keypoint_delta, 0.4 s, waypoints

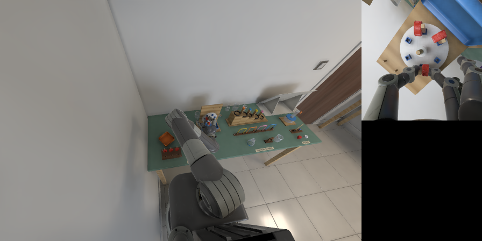R 245 842 679, 4 7 100, -78 63 -1, 2, tips 0 -15 174, 30 94 176, 0 11 176, -30 95 176. Base. Camera 998, 0 79 62, 100 0 0

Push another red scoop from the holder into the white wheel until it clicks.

R498500509496503499503498499t500524488i500501500m500471485r500500500 B500500500
